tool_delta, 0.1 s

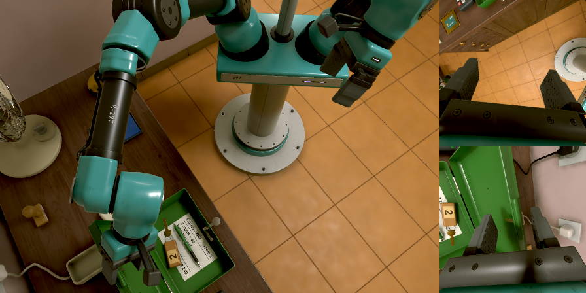R -198 706 36, -30 77 -57, -68 -59 -44, 52. L 231 544 371, -40 85 -34, -1 37 93, 94. Camera 936, 0 92 39, 100 0 0

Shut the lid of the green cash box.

R492495527501500499500 L500500500
